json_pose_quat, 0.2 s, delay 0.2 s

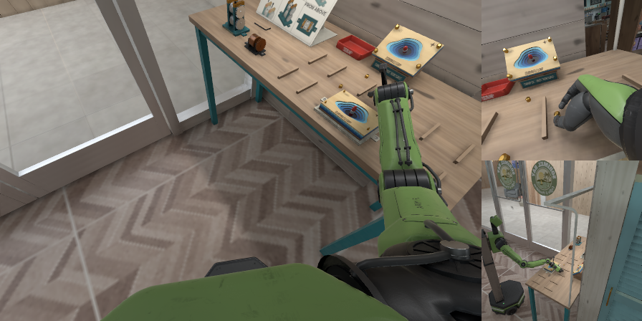R 656 -590 24, 70 -1 -71, -1 -100 0, 8, tips 16 30 123, 16 62 124, 6 43 71, -10 40 64. Base. Head -8 58. Camera 119 -10 540, 53 -7 -85, -14 -99 0
{"arm": {"position": [0.656, -0.590, 0.024], "rotation": [0.003, 0.924, -0.003, 0.381], "gripper": 0.008, "thumb": [0.016, 0.030, 0.123], "index": [0.016, 0.062, 0.124], "middle": [0.006, 0.043, 0.071], "ring": [-0.010, 0.040, 0.064]}, "base": [0.000, 0.000, 0.000], "head": [-0.141, 1.011]}

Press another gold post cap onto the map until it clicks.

{"arm": {"position": [0.666, -0.593, 0.012], "rotation": [-0.001, 0.924, 0.006, 0.382], "gripper": 0.012, "thumb": [0.015, 0.027, 0.124], "index": [0.015, 0.066, 0.125], "middle": [0.006, 0.043, 0.074], "ring": [-0.010, 0.040, 0.067]}}
